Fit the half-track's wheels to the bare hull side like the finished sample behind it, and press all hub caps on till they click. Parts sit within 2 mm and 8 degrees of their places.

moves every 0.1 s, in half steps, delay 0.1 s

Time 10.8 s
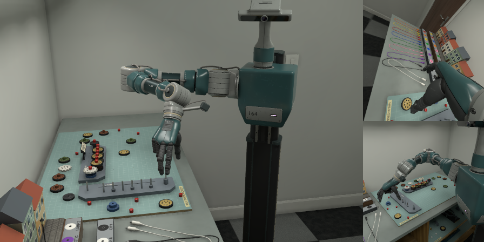C519 R488629527501600499465499406096t515489623i524603625m506605625r490540566l478539559e451579621

R412548505500500502500t500513500i500490500m500488500
R408550503t500505500m500495500
R408550503t500505500m500495500
R408550503t500505500i500498500m500498500
R408550503t500514500i500493500m500494500r500501498l501501498
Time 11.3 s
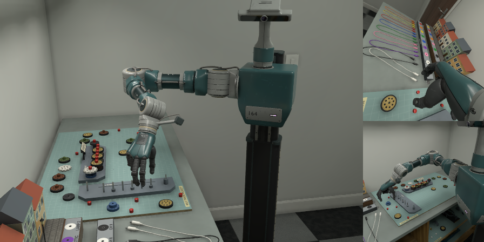C519 R466641528501600500465500406071t515503624i524587625m506591625r490540566l478539559e452583631

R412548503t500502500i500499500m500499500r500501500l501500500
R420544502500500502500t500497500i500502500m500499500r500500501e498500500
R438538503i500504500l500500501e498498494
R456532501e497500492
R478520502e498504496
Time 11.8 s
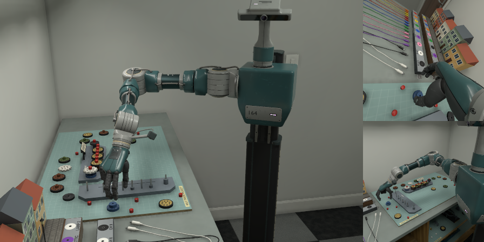C519 R445653528500600500465500406064t515507624i524586626m506587625r490540566l479539559e452584632

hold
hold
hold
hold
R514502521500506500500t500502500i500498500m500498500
